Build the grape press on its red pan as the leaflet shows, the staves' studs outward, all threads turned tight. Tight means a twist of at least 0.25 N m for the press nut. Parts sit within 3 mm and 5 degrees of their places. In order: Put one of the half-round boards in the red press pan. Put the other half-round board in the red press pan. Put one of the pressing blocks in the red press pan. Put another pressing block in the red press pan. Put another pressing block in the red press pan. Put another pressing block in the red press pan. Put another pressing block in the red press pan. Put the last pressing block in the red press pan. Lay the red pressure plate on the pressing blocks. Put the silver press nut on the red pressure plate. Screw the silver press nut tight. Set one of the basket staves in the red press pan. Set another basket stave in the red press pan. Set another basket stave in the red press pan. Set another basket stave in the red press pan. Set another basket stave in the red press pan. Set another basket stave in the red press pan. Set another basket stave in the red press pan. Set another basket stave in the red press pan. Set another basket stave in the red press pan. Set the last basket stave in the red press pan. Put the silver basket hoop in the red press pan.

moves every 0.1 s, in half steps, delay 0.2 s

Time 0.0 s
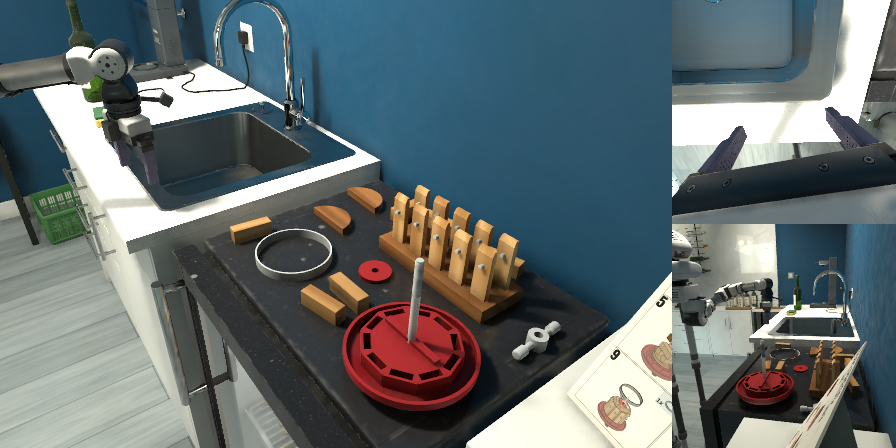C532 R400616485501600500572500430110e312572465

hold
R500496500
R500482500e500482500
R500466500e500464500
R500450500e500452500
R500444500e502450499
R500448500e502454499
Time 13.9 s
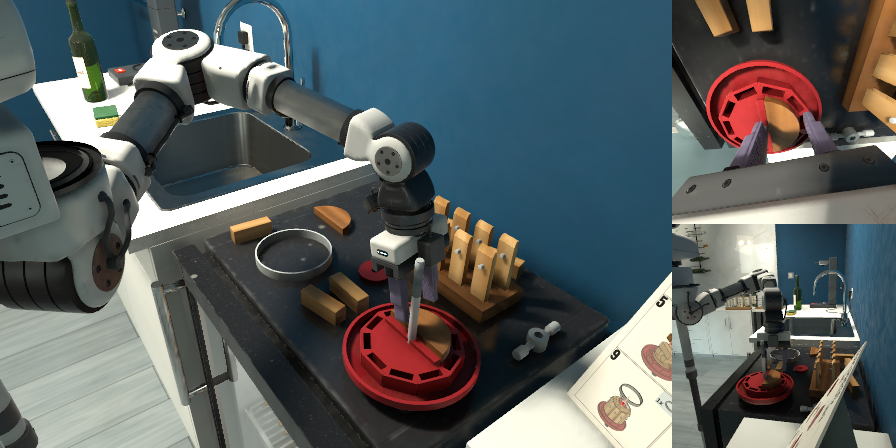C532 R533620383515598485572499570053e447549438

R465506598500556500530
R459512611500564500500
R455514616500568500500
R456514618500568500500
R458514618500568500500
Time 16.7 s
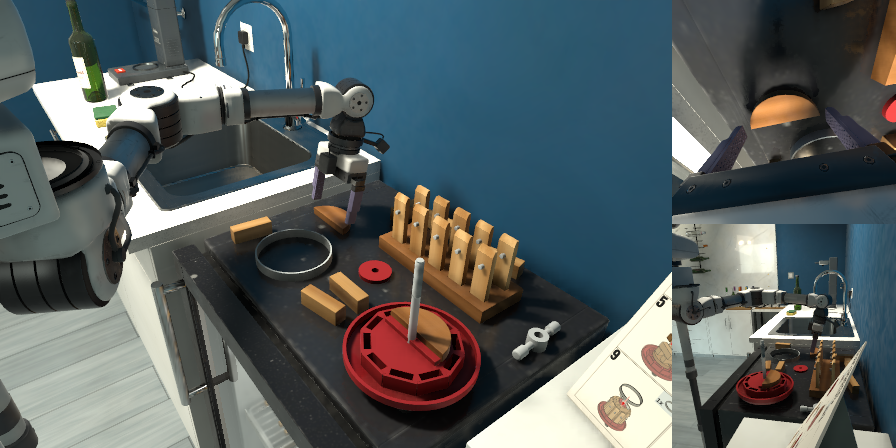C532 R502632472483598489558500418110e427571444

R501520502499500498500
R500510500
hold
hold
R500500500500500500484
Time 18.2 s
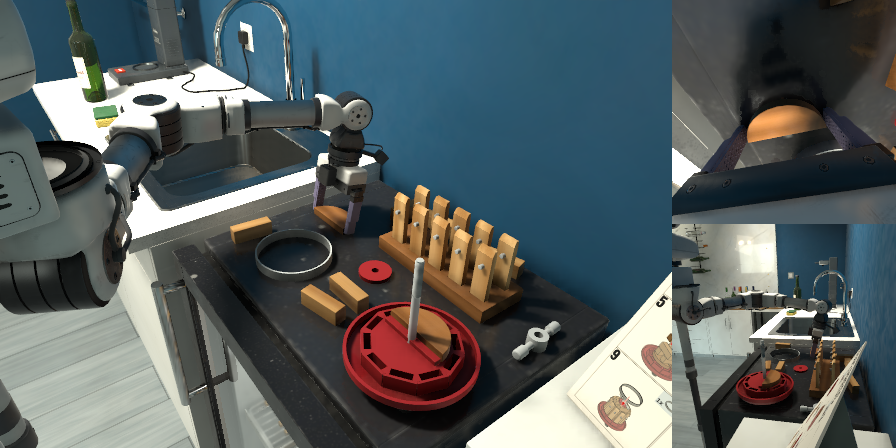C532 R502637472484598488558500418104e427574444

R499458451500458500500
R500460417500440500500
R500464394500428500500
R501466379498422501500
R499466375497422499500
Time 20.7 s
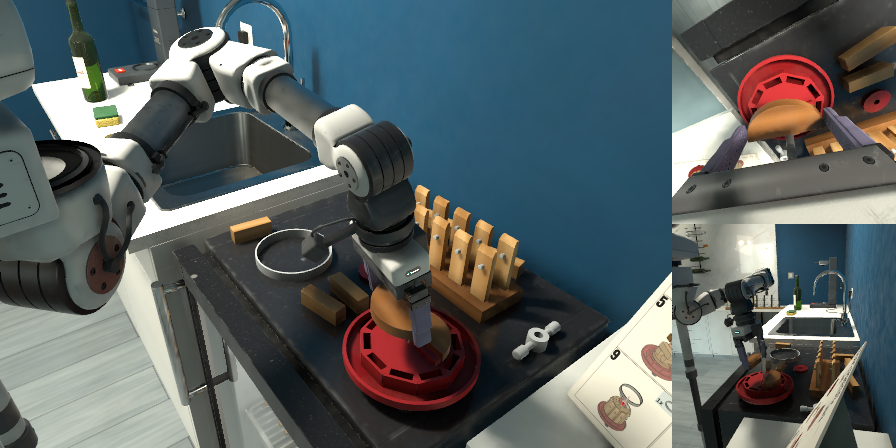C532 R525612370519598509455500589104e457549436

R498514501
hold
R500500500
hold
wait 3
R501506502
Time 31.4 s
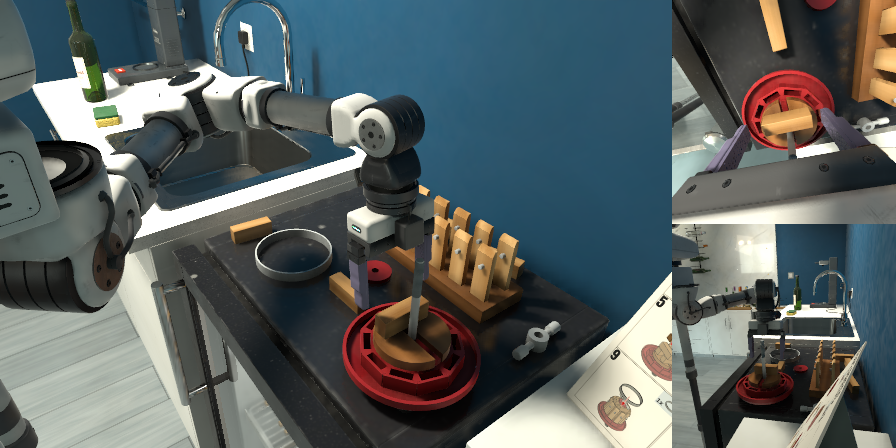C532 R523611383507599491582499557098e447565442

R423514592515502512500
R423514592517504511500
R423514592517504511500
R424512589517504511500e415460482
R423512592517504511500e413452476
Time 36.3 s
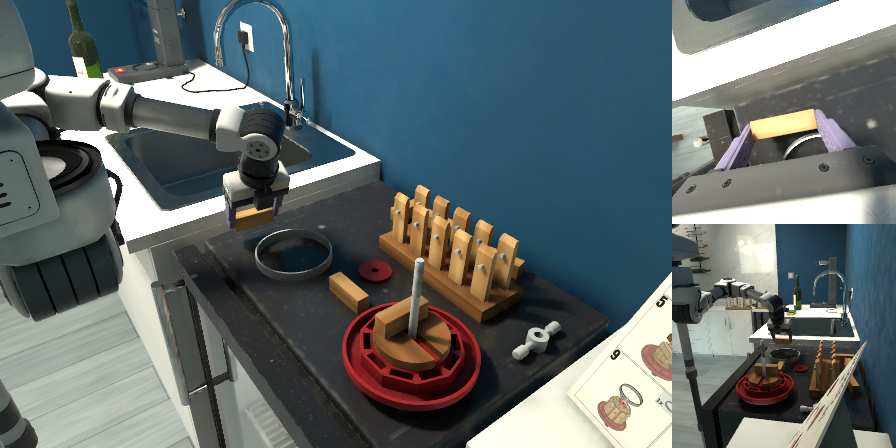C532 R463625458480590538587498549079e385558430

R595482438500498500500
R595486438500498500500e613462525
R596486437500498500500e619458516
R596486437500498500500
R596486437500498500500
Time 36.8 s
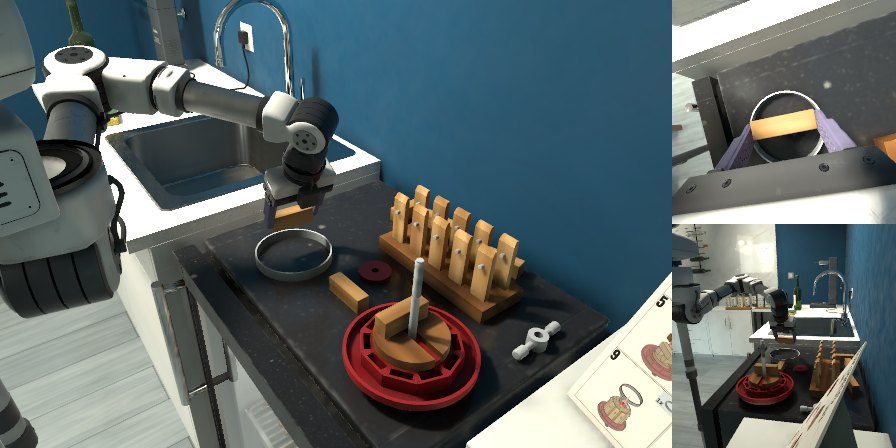C532 R483619445479591537586499550079e409553438

R597486439500498500500
R596486437
R596486437500498500500
R595486438
R595486438499498498500
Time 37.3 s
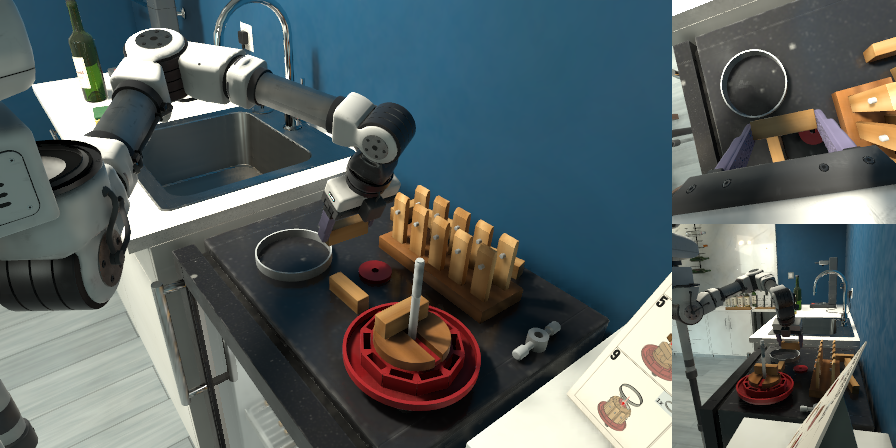C532 R510615427478590537585500552079e440549439

R594486436
R592486431500498500500
R588486426e601492449
R581486419502498499500e593478439
R573486414501498497500e585480435
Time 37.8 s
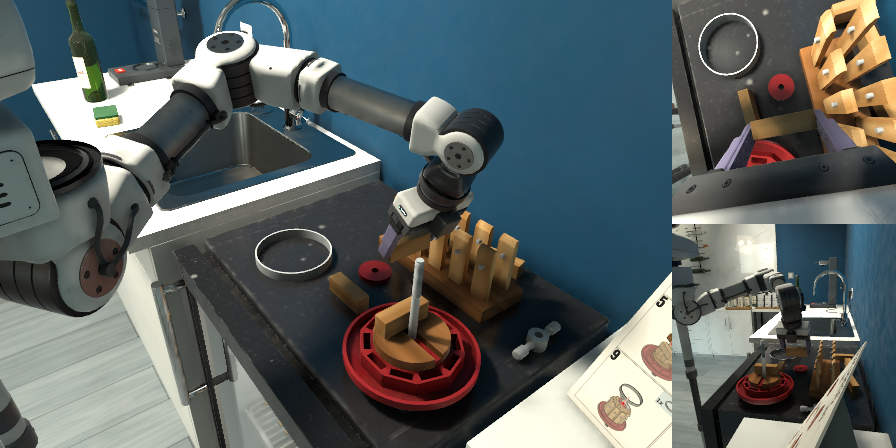C532 R534611410478591536584500554079e467549431

R564484407499498498500e579494437
R554486402
R530484402500498500500
R503484408
R463482426500498500500
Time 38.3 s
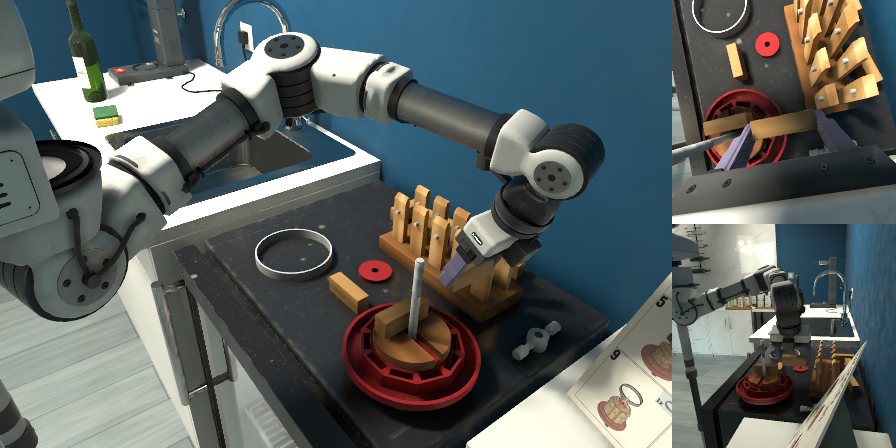C532 R552607387477591535583499555079e489546415

R430484447500498500500
R415496471
R421510486500498500500
R443536495
R467552497498498501500
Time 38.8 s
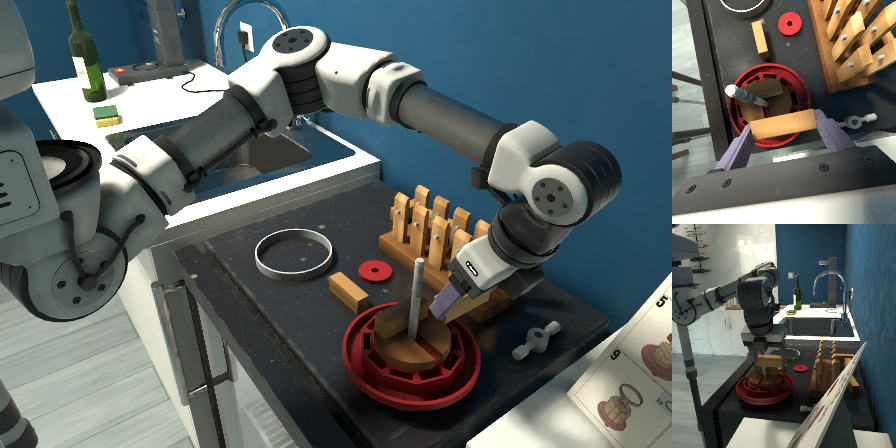C532 R542604369477591536583499556079e491543412

R485548499
R496532499
R500514500
hold
R501500502
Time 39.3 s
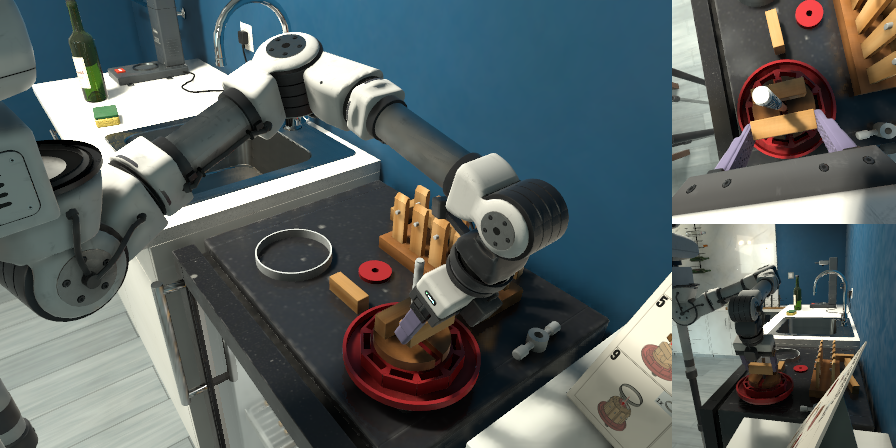C532 R533614369476591535582499557079e488546416

hold
hold
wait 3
R498512501
R496522501503498501500
R498526501
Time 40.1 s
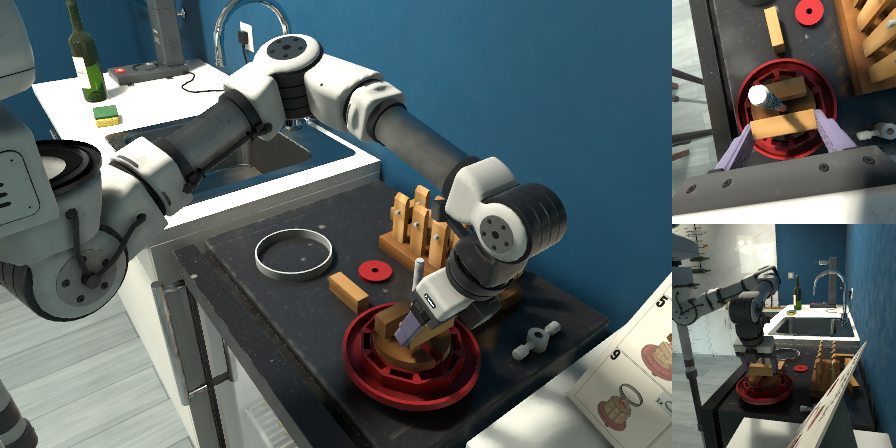C532 R533614369477591535582499557079e488546416

R500522500500500500511
hold
R498504501500500500500
hold
hold
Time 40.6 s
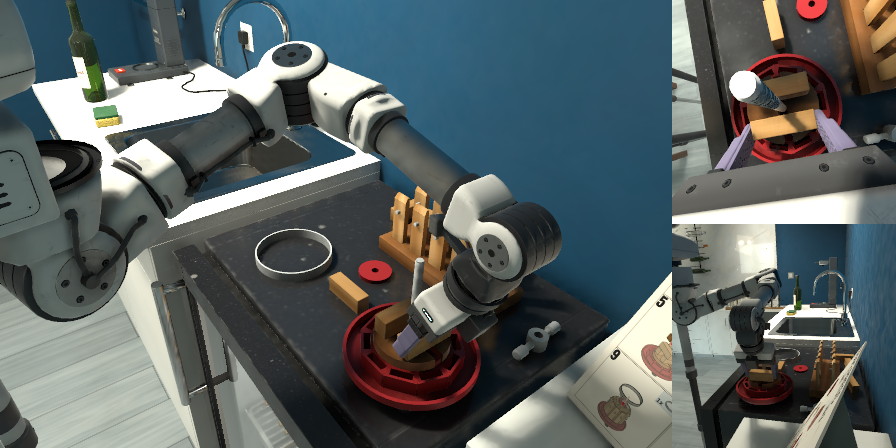C532 R533619369476591535582499558079e489549416

hold
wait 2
R502488499
R502470499500502500500
R503444501497516497500
R499426504492532495508
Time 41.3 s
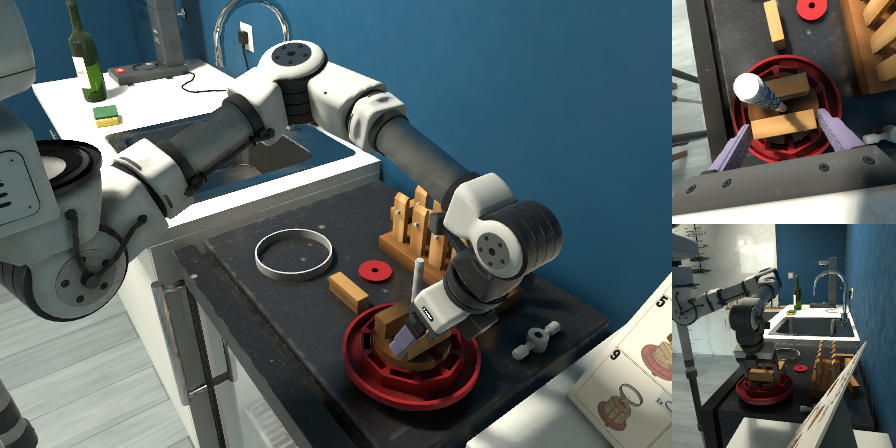C532 R533619369476590535582499558090e489548416

R493424517487550494500
R486438533483562495500
R475472554480572497500
R461502569478576497500
R451532582477576500500
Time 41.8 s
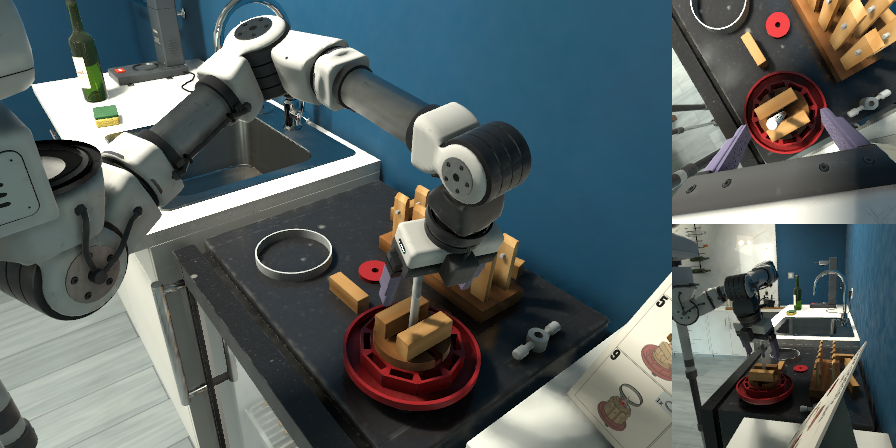C532 R531601373493594532597499523098e479542422

R447548587478576504500
R445558590479574508500
R445558588482572509500
R446554579484568510500e389582521
R451550571486562509500e409564507
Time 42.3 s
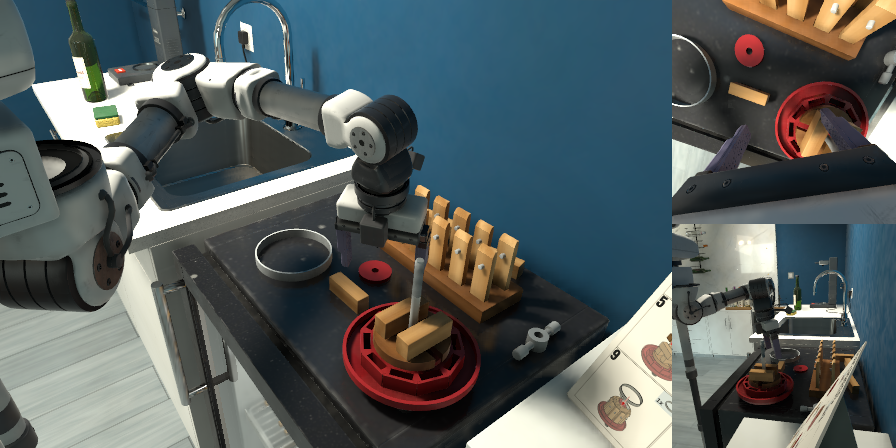C532 R519611395507599513591499458098e445558441

R462550554489552510500e437548504
R473546537493540509500e466536500
R487536517496526506500e485524501
R494530506499514503500
R501514502
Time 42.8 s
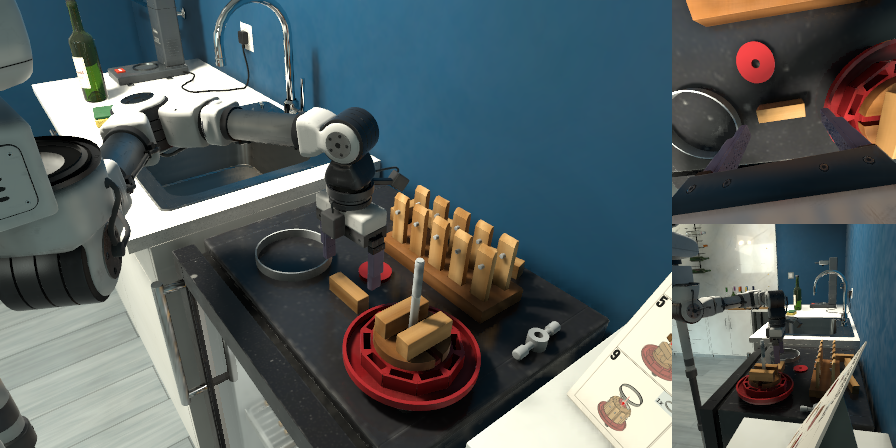C532 R509624410502600500562499422098e425573444

R500504500
hold
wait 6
R502500499
hold
hold
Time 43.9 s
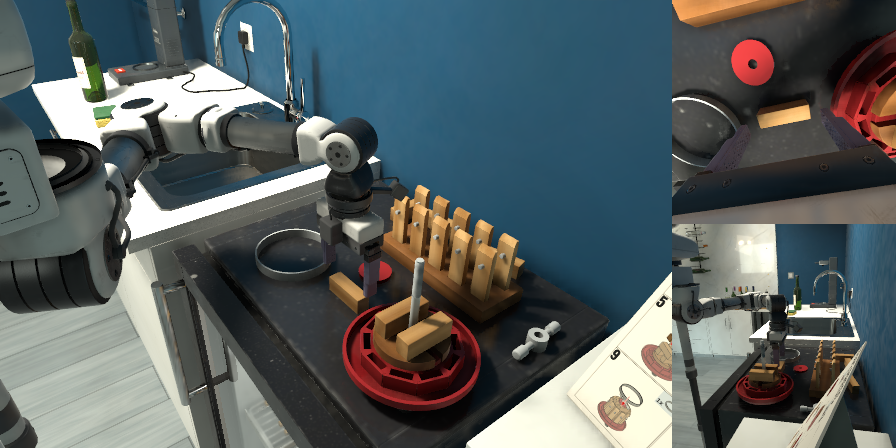C532 R509627411501600500560499420098e424576444

hold
R500508500
R500516500
R500528500
R500532500
R500528500
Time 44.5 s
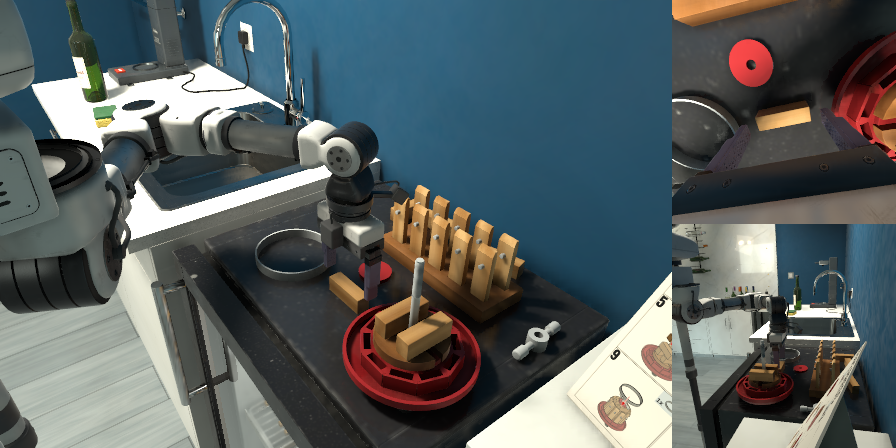C532 R509629410501600500560499420098e424576444

R500518500
R500510500501502502500
hold
R500500500500500500500
R500498500500500500470
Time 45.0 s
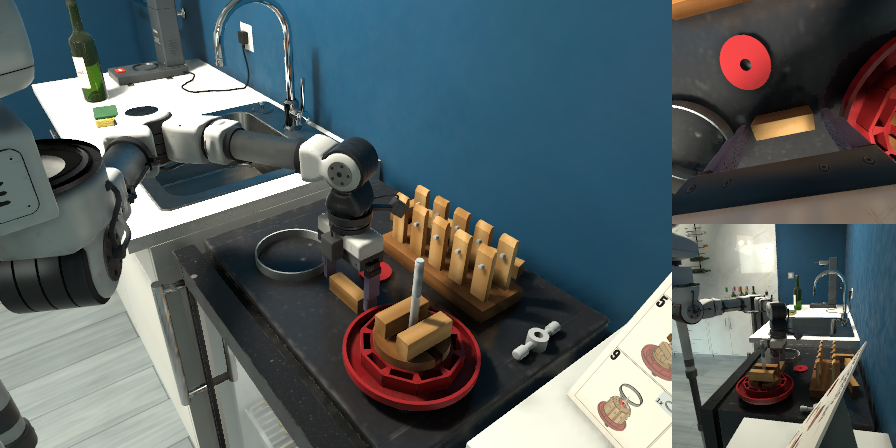C532 R509634410501600501559500419098e424579444

R500498500500500500500
R500500500
hold
hold
hold
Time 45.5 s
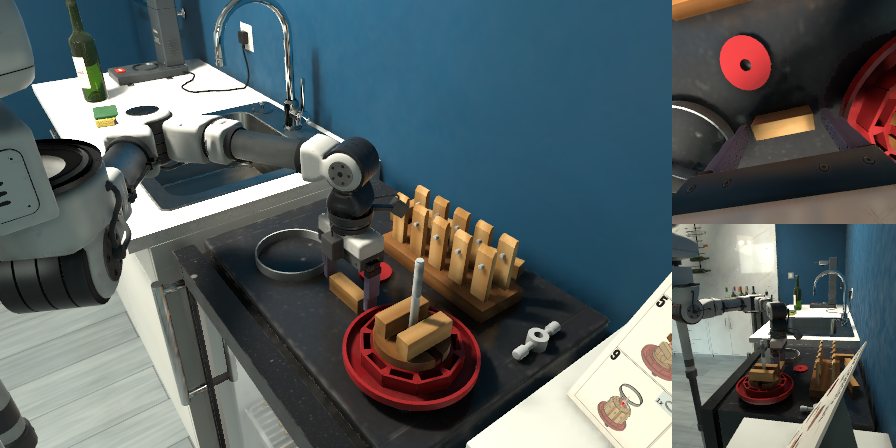C532 R509634410501600501559500419090e424579444

hold
hold
R500484500
R504466499
R516440496
R534424494
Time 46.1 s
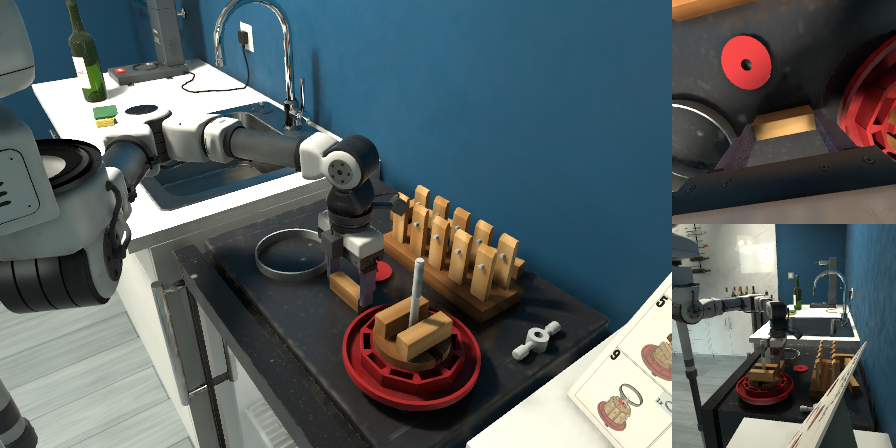C532 R509632411501600501559500419079e424578444

R562426488
R586440479
R598452466500502500500
R594454453
R576452434
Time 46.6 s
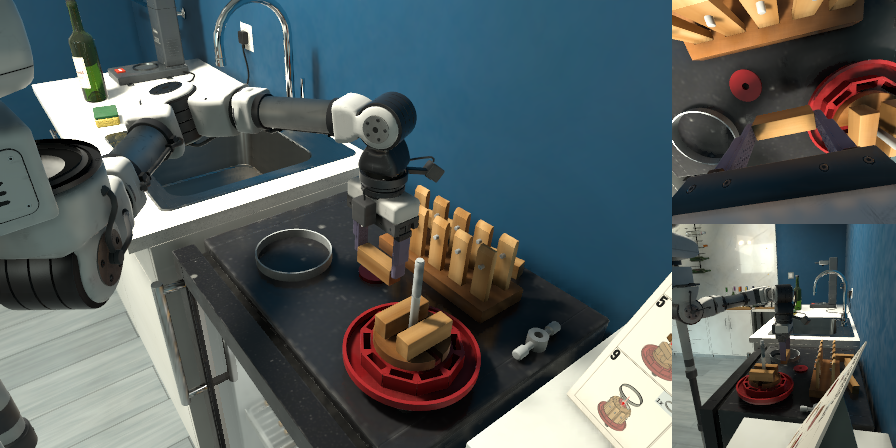C532 R523615407500600500559500419079e437569443

R554450419
R527456409499502498500
R503464409
R492482424
R490500444
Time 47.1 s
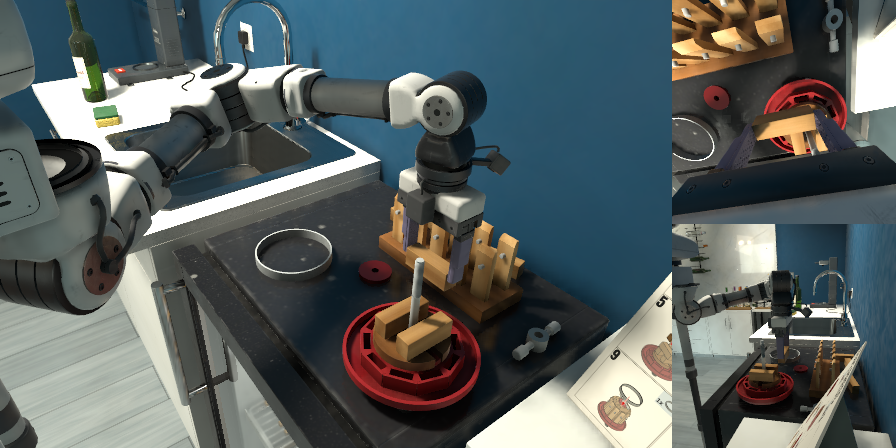C532 R537604388501600500558500418079e461561437

R493514469
R495520487
hold
R500506500
hold
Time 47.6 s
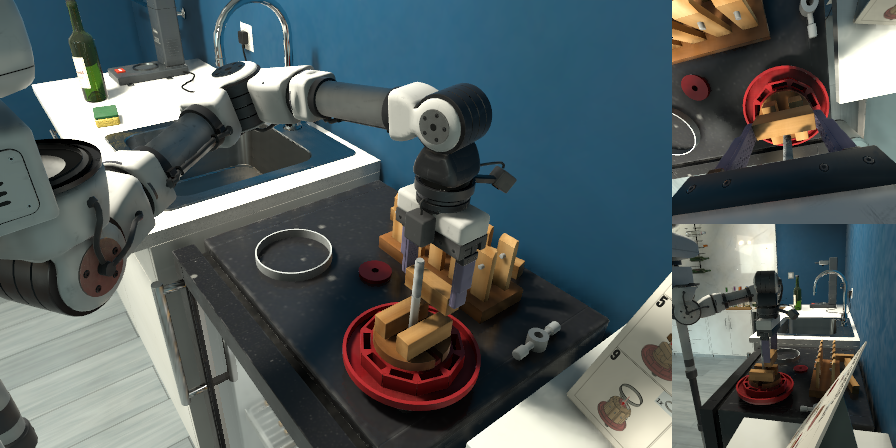C532 R535605377501600500557499418079e466559435

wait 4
R497512499
R496522499501502502500
R496526499
R497520499500500500511
R497512499500500500500
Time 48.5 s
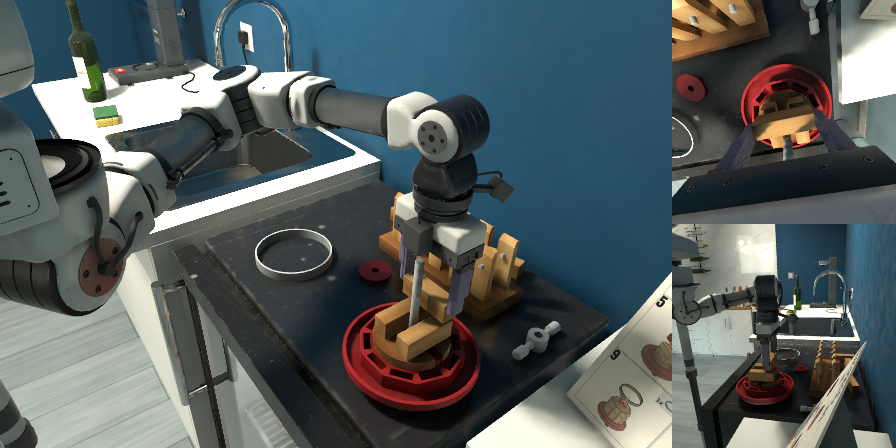C532 R535608377500600500557500418079e466561435

R500504500
hold
hold
hold
R501488502
R503472503
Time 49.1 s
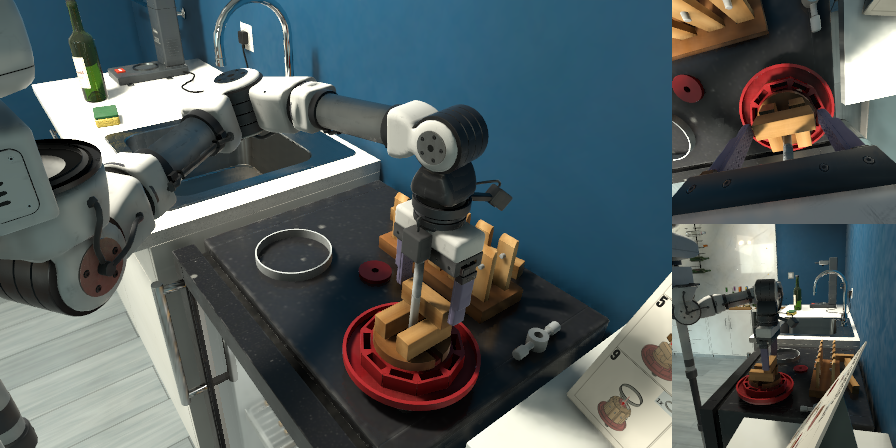C532 R535610377500600500557500418090e466562436

R506458506
R512452515500498500508
R530460536500496500500
R547474559500492500500
R562486577500490500500
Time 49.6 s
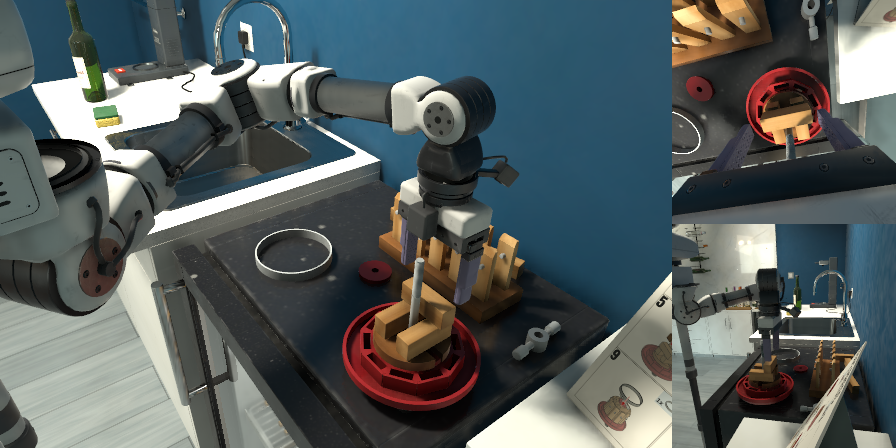C532 R537602379500600500557500418090e466559435

R567492586500490500500e511478490
R570494587500490500500e516474486
R570492587502490499500
R570494587501490497500
R570498587501490497500
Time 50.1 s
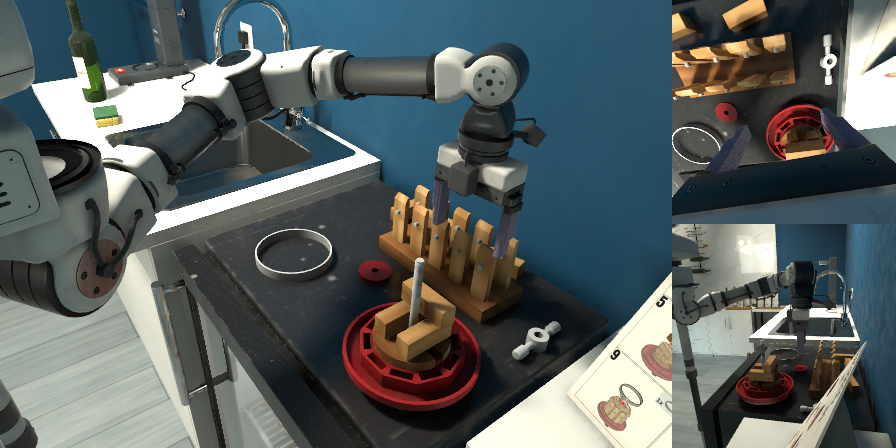C532 R553598400500600499564500423098e469554433

R570508587502490499500
R567520584502490499500
R562544577502492499500
R555564569501492497500
R542584551501494497500
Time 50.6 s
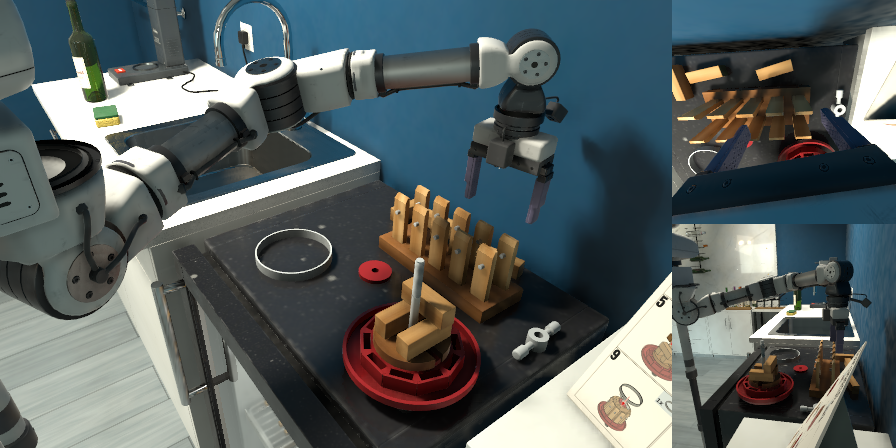C532 R570600421500600500571499429098e479556427

R529594534502496499500
R518588519502498499500
R509572507
R501550504
R500532500
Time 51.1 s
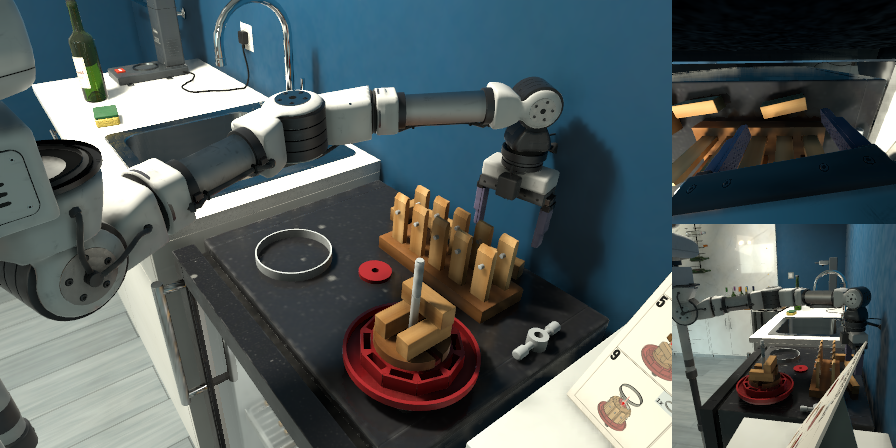C532 R579620431501600500573500432098e488566423

R500514500
hold
hold
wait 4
R500508500
R500518500
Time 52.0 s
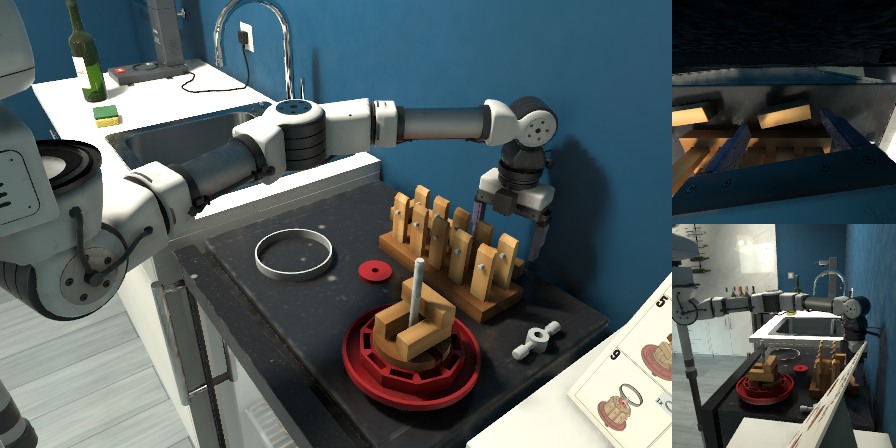C532 R579626432501600500573499432098e488570423

R500530500
R500534500
R499528498500498500500
R499518498
R500508500
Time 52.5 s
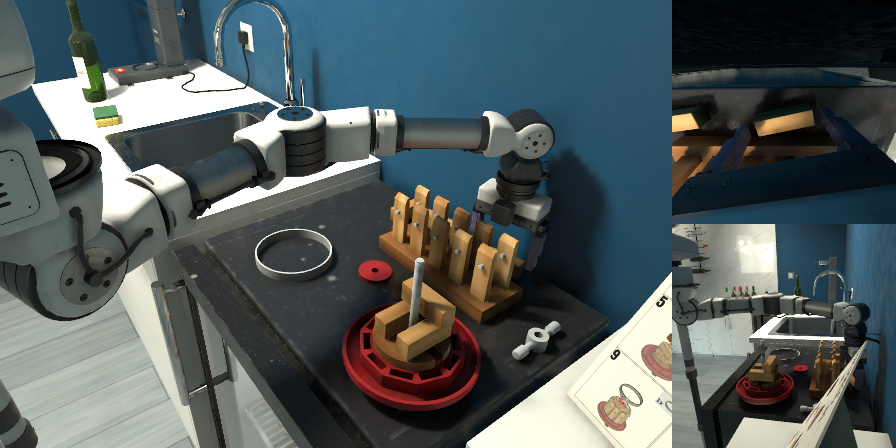C532 R579632432501600500573500432098e488573423

hold
hold
R500500500500500500470
hold
hold
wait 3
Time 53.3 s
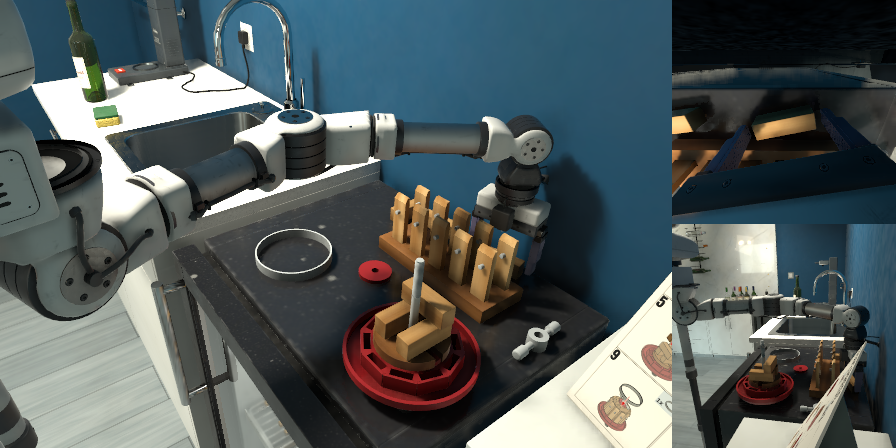C532 R579634432501600500574499433098e488574423

hold
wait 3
R500484500
R499464498
R499432496
R497408491
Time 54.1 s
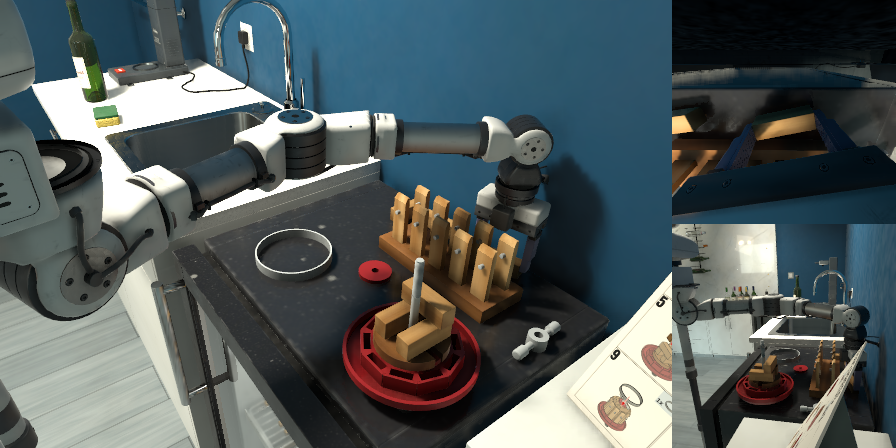C532 R579633432501600500574499433079e488573423

R494390479500502500500
R491390465
R485398448500504500500
R481410430
R475428413498504501500
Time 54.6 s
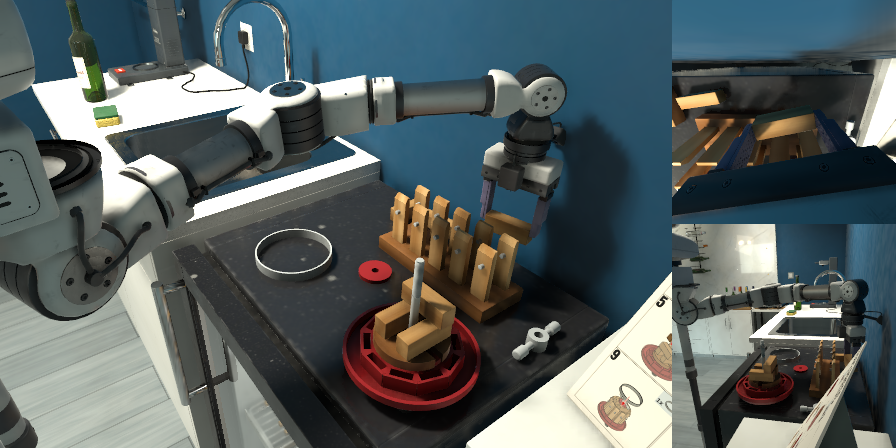C532 R578613428501600500573499432079e487562423

R473446401499504503500
R469466392499506503500
R470482388500506500500
R468496384498506501500
R467504384498506501500
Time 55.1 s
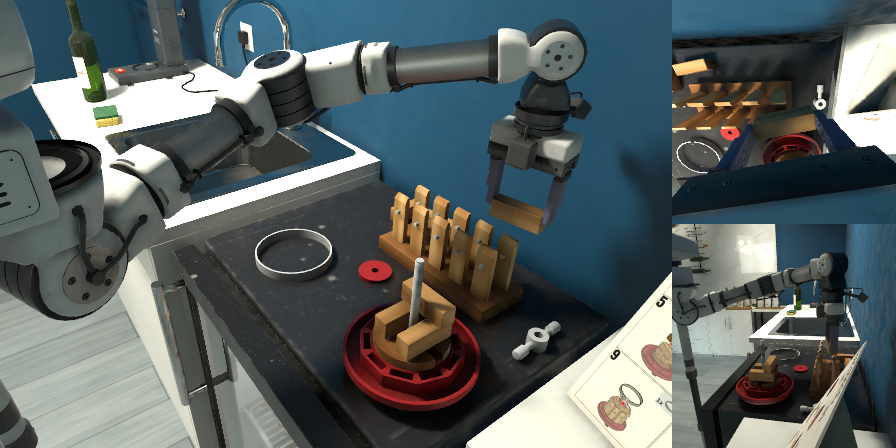C532 R572594408501600500571500430079e483552423

R465508385498506501500
R462510388500506500500
R454510391500506500500
R444510397498506501500
R430510406498506501500
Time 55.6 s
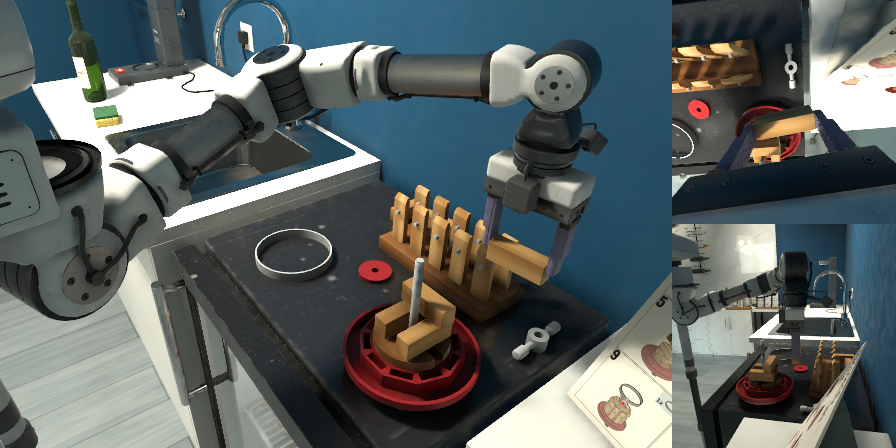C532 R563593379501600500567499426079e484550422

R421510416498506501500
R408510429498506501500
R402510448501506502500
R407510483501506502500
R421512518498506501500
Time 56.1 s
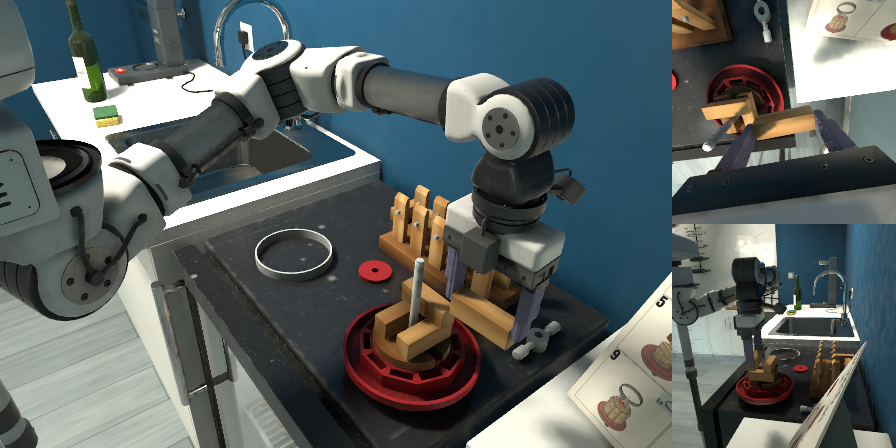C532 R543596353501600500563499422079e484549421

R443512561498506501500
R463512590498506501500
R480518590501506502500
R492526571
R498528541
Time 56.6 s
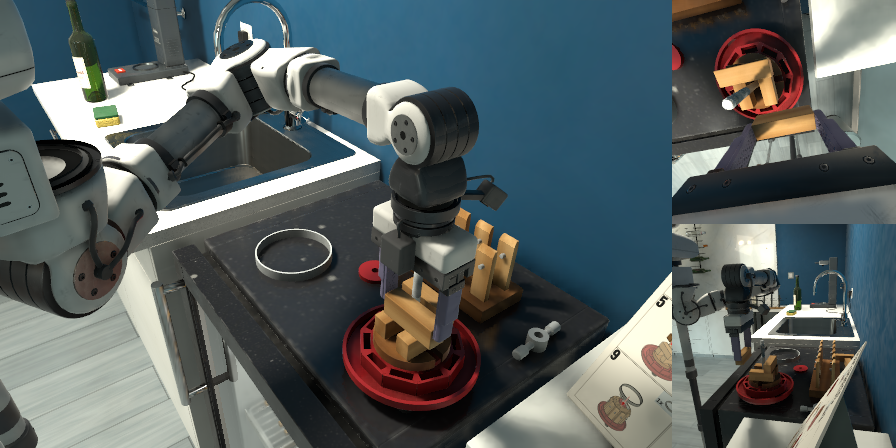C532 R526599358501600500559499419079e469551432

R500526517
hold
hold
R502500499
hold
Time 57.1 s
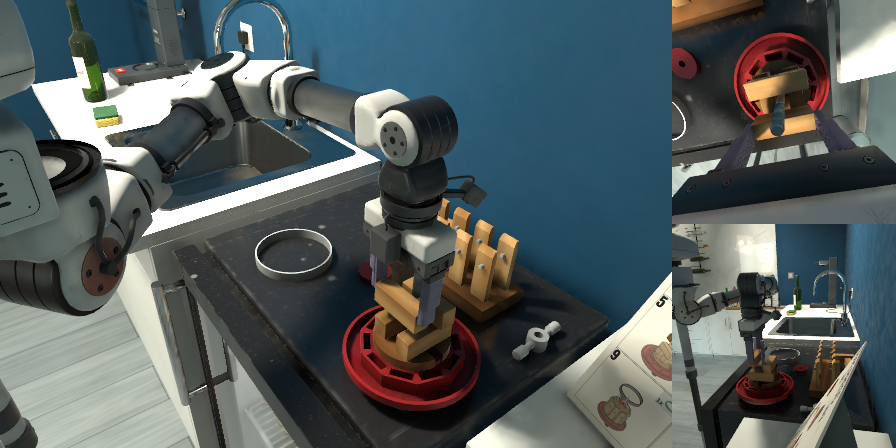C532 R525605370500600500557500418079e462556436

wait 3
R502510499
R503522501498502501500
R503526503
R501522504498500501511
R500512500
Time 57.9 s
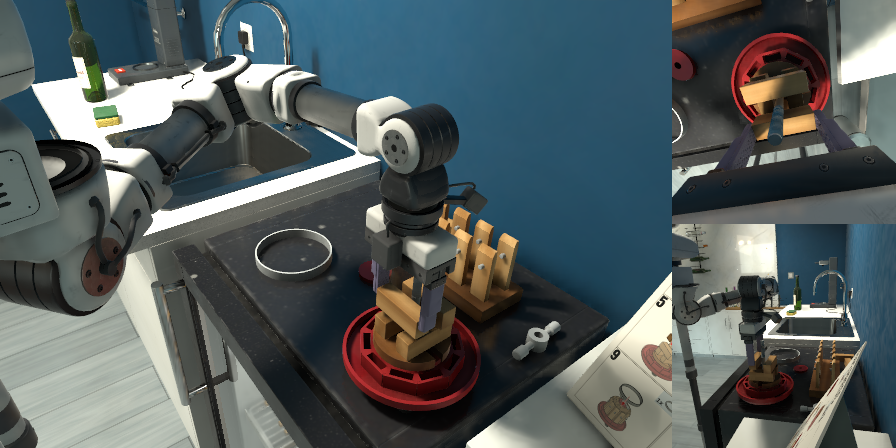C532 R525608370500600500557499418079e463557436

hold
hold
hold
hold
hold
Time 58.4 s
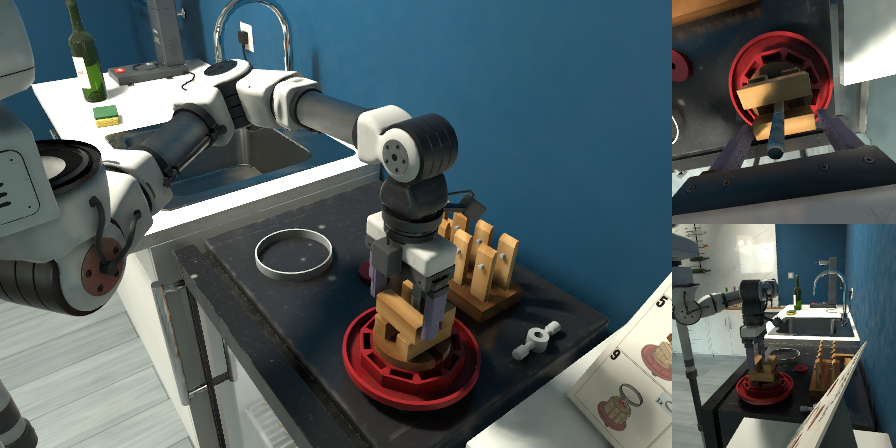C532 R525611370500600499557499418090e463559436

hold
R500486500
R498466501
R499436503500498500500
R500416511500496500508
R505412532500486500500
R509426559500474500500
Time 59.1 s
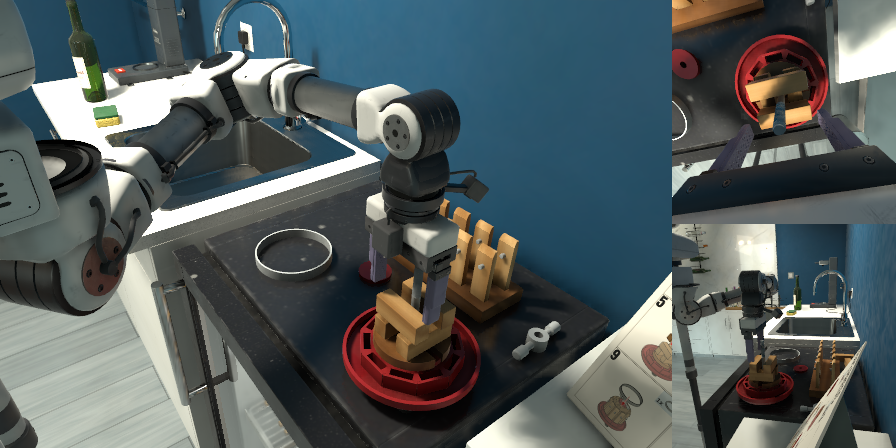C532 R525601371500600499558499418090e462556436

R514456591500462500500
R518486613500454500500
R520510627500448500500
R519520629500446500500
R519524629502446499500
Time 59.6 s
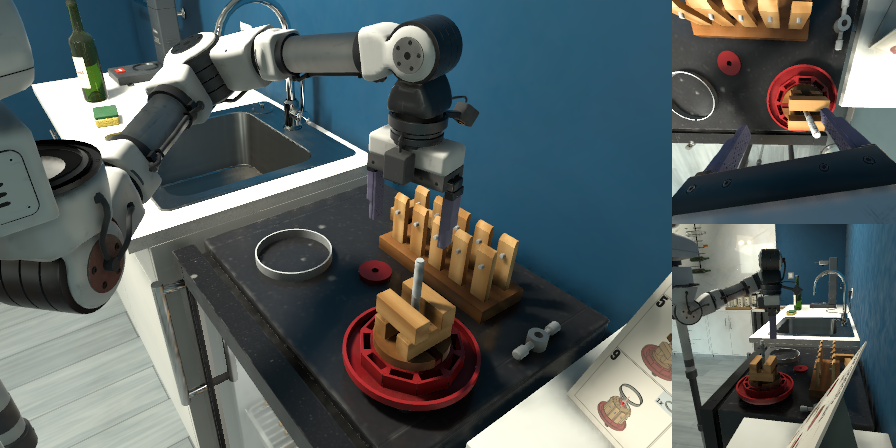C532 R528589391501600499579499438098e453550437

R521526629502446499500
R521526629502446499500
R519526629502446499500
R519524629502446499500
R520524627502446499500
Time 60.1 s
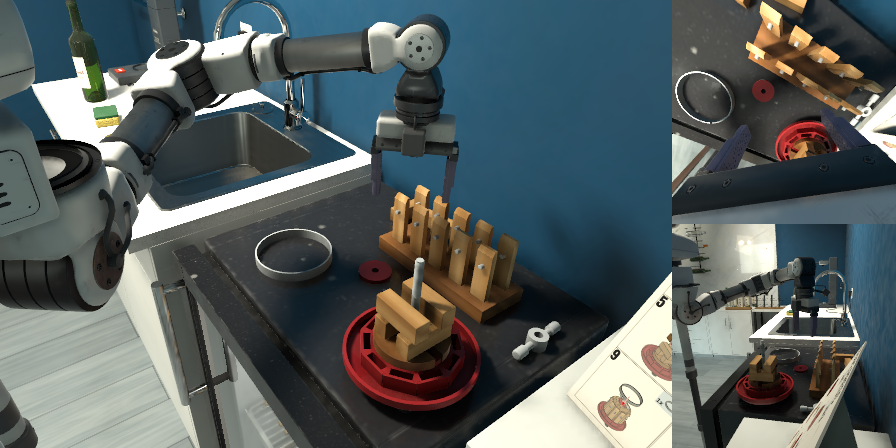C532 R534595424501600499598499482098e445553440

R523526628502446499500
R522528626502446499500
R522534624502448499500
R520546618503450501500
R517568600503458501500
